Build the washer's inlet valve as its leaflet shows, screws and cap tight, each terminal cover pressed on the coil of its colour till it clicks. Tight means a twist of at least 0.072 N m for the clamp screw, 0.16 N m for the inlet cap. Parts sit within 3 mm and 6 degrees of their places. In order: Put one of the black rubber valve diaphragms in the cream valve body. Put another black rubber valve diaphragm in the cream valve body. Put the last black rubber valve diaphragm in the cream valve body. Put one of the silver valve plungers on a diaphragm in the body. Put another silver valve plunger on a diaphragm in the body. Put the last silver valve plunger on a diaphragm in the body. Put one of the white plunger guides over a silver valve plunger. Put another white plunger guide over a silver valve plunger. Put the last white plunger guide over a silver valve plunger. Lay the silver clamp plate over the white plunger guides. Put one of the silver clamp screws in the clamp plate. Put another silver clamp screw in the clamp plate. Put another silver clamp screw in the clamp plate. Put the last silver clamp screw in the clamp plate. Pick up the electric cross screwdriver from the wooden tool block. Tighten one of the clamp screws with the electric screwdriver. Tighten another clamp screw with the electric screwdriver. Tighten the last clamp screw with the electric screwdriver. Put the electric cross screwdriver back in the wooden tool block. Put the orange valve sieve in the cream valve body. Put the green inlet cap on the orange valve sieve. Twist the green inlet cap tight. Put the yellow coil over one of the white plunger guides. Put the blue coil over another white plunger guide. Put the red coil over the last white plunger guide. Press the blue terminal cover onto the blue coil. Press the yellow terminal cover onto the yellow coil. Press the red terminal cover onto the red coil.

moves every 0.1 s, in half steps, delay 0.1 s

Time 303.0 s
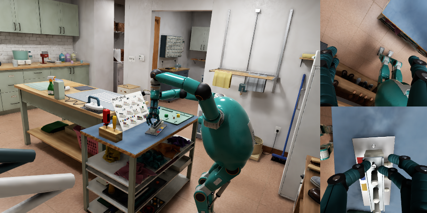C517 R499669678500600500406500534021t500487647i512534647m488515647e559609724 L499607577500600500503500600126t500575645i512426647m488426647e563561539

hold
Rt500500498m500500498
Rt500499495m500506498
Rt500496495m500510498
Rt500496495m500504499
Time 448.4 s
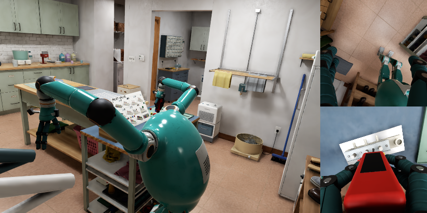C517 R507638704493600506557499582035t500474645i512526646m488527646e569588653 L391607467500600500503500600126t500575645i512426647m488426647e454561429

hold
hold
hold
hold
hold
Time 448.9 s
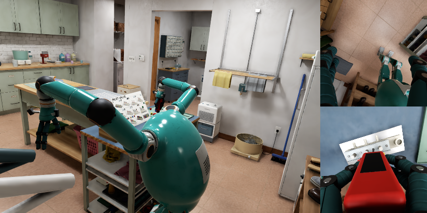C517 R507638704493600506557499582035t500474645i512526646m488527646e569588653 L391607467500600500503500600126t500575645i512426647m488426647e454561429

hold
hold
hold
hold
hold
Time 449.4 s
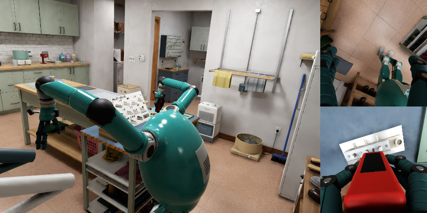C517 R507638704493600506557499582035t500474645i512526646m488527646e569588653 L391607467500600500503500600126t500575645i512426647m488426647e454561429

hold
hold
hold
hold
hold
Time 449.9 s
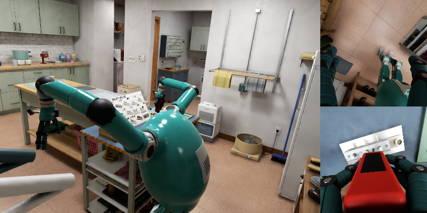C517 R507638704493600506557499582035t500474645i512526646m488527646e569588653 L391607467500600500503500600126t500575645i512426647m488426647e454561429

hold
hold
hold
hold
hold
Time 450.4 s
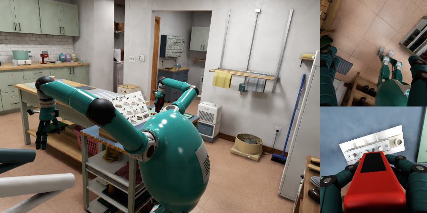C517 R507638704493600506557499582035t500474645i512526646m488527646e569588653 L391607467500600500503500600126t500575645i512426647m488426647e454561429

hold
hold
hold
hold
hold
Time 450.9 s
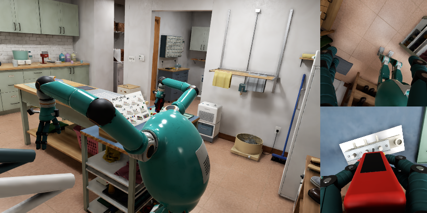C517 R507638704493600506557499582035t500474645i512526646m488527646e569588653 L391607467500600500503500600126t500575645i512426647m488426647e454561429

hold
hold
hold
hold
hold
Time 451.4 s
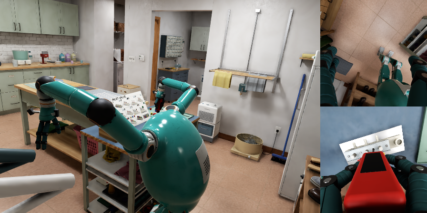C517 R507638704493600506557499582035t500474645i512526646m488527646e569588653 L391607467500600500503500600126t500575645i512426647m488426647e454561429

hold
hold
hold
hold
hold
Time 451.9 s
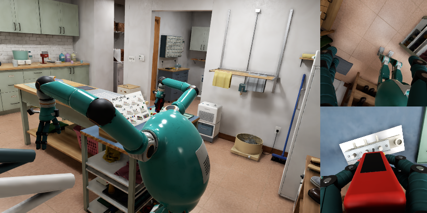C517 R507638704493600506557499582035t500474645i512526646m488527646e569588653 L391607467500600500503500600126t500575645i512426647m488426647e454561429

hold
hold
hold
hold
hold
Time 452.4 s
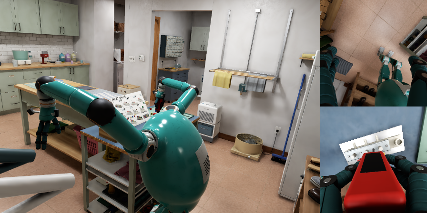C517 R507638704493600506557499582035t500474645i512526646m488527646e569588653 L391607467500600500503500600126t500575645i512426647m488426647e454561429

Rt500524491i500479493m500479494
hold
hold
hold
hold
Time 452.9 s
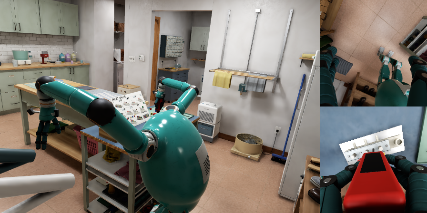C517 R507638704493600506557499582035t500474645i512526646m488527646e569588653 L391607467500600500503500600126t500575645i512426647m488426647e454561429

hold
hold
hold
hold
hold
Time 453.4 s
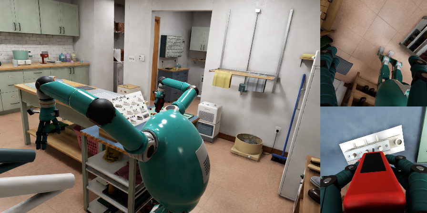C517 R507638704493600506557499582035t500474645i512526646m488527646e569588653 L391607467500600500503500600126t500575645i512426647m488426647e454561429

hold
hold
hold
hold
hold
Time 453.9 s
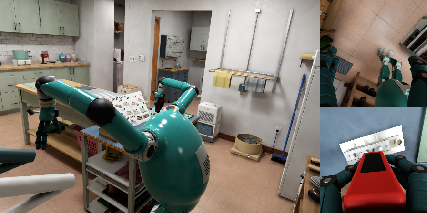C517 R507638704493600506557499582035t500474645i512526646m488527646e569588653 L391607467500600500503500600126t500575645i512426647m488426647e454561429

hold
hold
hold
hold
hold
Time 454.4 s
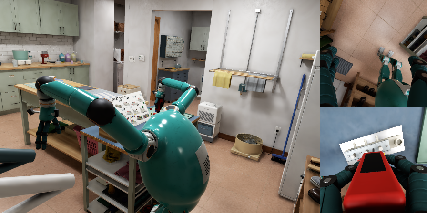C517 R507638704493600506557499582035t500474645i512526646m488527646e569588653 L391607467500600500503500600126t500575645i512426647m488426647e454561429

hold
hold
hold
hold
hold
